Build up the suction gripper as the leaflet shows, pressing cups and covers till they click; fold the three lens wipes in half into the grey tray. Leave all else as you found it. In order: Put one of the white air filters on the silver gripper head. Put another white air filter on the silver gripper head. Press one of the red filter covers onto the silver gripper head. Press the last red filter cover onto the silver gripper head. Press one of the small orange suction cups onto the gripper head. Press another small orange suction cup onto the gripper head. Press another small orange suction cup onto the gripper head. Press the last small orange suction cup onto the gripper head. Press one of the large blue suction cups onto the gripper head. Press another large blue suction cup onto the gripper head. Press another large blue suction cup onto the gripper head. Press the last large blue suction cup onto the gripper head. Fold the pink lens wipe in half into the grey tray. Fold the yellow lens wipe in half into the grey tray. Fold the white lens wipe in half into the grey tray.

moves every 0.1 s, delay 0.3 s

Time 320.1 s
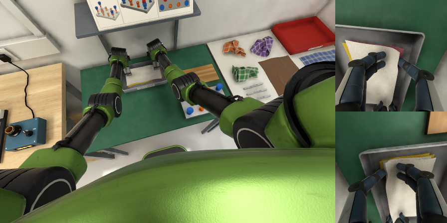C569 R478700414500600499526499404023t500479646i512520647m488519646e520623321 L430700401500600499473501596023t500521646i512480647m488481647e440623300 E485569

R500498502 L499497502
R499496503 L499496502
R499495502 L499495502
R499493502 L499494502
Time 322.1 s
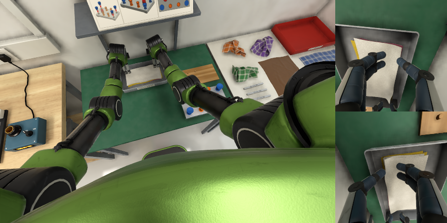C569 R478694413500600499526499404023t500479646i512520647m488520646e521626319 L431693400500600499473501596024t500521646i512480647m488480647e441626297 E485569

R505509494
R503508497
R501507500
R500505503
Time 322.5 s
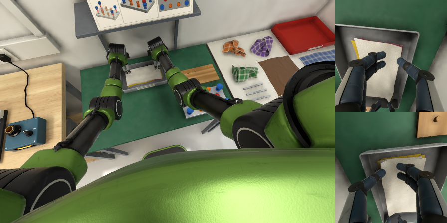C569 R480695411500600499526499404023t500479646i512520647m488520646e522628317 L431693400500600499473501596024t500521646i512480647m488480647e441626298 E485569

R499503505
R499502506
R498502506
R498502506
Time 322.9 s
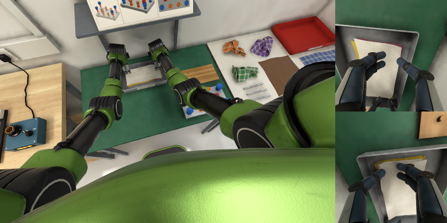C569 R480698411500600499526499404023t500479646i512520647m488520646e522628318 L431693400500600499473501596024t500521646i512480647m488480647e441626298 E485569

R499501505
R499500503
R500498501
R500496500
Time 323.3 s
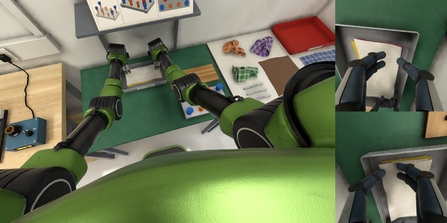C569 R480699414500600499526499404023t500479646i512520647m488520646e521624321 L431693400500600499473501596024t500521646i512480647m488480647e441626298 E485569

R501493499
R501489498
R500487496
R499485495
